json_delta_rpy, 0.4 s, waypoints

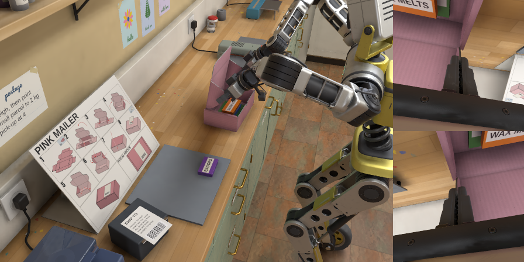R 506 -76 125, 68 3 -74, -5 100 -1, 2. L 507 125 125, 68 -4 -74, 7 100 1, 2. Base. Camera 132 1244 862, 31 -74 -60, -92 -39 0

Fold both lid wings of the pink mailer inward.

{"right": {"position": {"x": -8.5, "y": 7.3, "z": -15.0}, "rotation": {"roll": 2.6, "pitch": -12.2, "yaw": -7.4}, "grip": 0.00}, "left": {"position": {"x": -8.4, "y": -5.7, "z": -16.0}, "rotation": {"roll": -2.8, "pitch": -12.1, "yaw": 7.6}, "grip": 0.00}}
